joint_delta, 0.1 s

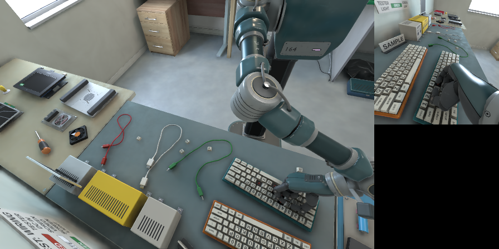R joints 82 -1 -108 70 -112 112 14, 563 8 30, 43 -18 -89, -37 -93 1, 5, tips 18 32 107, 18 61 108, 7 43 74, -10 40 66, -21 39 59. Torso joints 656. Base. Camera 727 -189 629, -55 -23 -80, -24 96 -12

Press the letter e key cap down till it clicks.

R497497497492501512488495t500503500i500496500m500500500r500500500l501500500 B500500500
